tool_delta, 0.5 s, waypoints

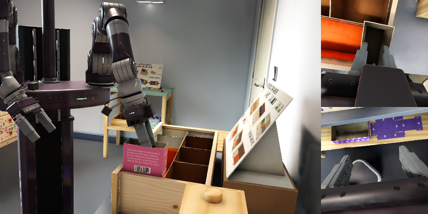R -369 307 926, 64 76 -8, -13 0 -99, 94. L -18 291 819, 36 93 -9, -23 -1 -97, 30. Base. Camera 498, 1 21 98, 100 -6 0

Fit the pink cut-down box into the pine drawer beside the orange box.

R500500500 L490503526500500500503 B500500500
